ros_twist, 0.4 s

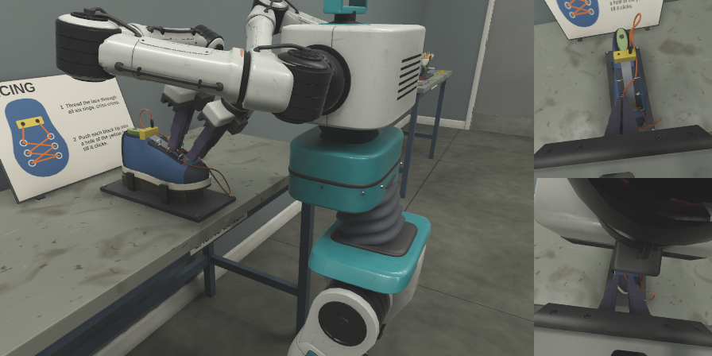R 370 105 999, 65 -1 -76, -2 -100 -1, 20. L 440 102 1011, 42 -1 -91, -2 -100 0, 2. Base. Camera -227 812 1301, 46 -81 -37, -86 -50 1

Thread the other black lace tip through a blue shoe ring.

right_twist: {linear: {x: 0.000, y: 0.000, z: 0.000}, angular: {x: 0.00, y: 0.00, z: 0.00}}
right_gripper: {position: 0.020}
left_twist: {linear: {x: 0.030, y: -0.001, z: 0.049}, angular: {x: 0.00, y: -0.09, z: 0.00}}
left_gripper: {position: 0.000}
cmd_vel: {linear: {x: 0.000, y: 0.000}, angular: {z: 0.000}}
